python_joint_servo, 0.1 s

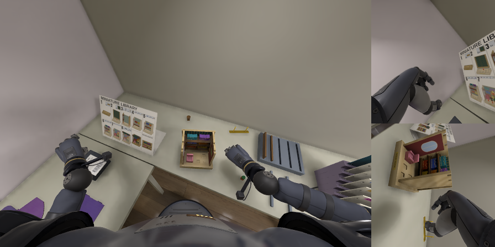R joints -6 65 -46 134 -24 -48 31, 389 -241 133, 54 -33 -77, 65 75 14, 20, tips 15 22 124, 15 72 125, 6 44 74, -10 40 66, -22 39 59. L joints -34 24 16 129 -42 -46 70, 399 478 220, 54 45 -71, -54 -45 -71, 28, tips 14 -18 124, 15 -76 126, 6 -44 74, -10 -40 66, -21 -39 60. Torso joints 798. Base. Head 0 52. Camera 125 0 722, 61 0 -79, 0 -100 0
right.servo_j([-0.110, 1.136, -0.803, 2.340, -0.424, -0.830, 0.544])
right.gripper.move(0.020)
right.move_thumb(0.015, 0.022, 0.124)
right.move_index(0.015, 0.072, 0.125)
right.move_middle(0.006, 0.044, 0.074)
right.move_ring(-0.010, 0.040, 0.066)
right.move_little(-0.022, 0.039, 0.059)
left.servo_j([-0.593, 0.412, 0.283, 2.259, -0.730, -0.801, 1.230])
left.gripper.move(0.028)
left.move_thumb(0.014, -0.018, 0.124)
left.move_index(0.015, -0.076, 0.126)
left.move_middle(0.006, -0.044, 0.074)
left.move_ring(-0.010, -0.040, 0.066)
left.move_little(-0.021, -0.039, 0.060)
torso.move(0.798)
base.move(0.000, 0.000, 0.000)
head.move(0.003, 0.909)

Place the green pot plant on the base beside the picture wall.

right.servo_j([-0.334, 1.219, -0.750, 2.292, -0.729, -0.736, 0.773])
right.move_middle(0.006, 0.044, 0.073)
right.move_little(-0.021, 0.039, 0.059)
left.gripper.move(0.027)
left.move_middle(0.006, -0.044, 0.073)
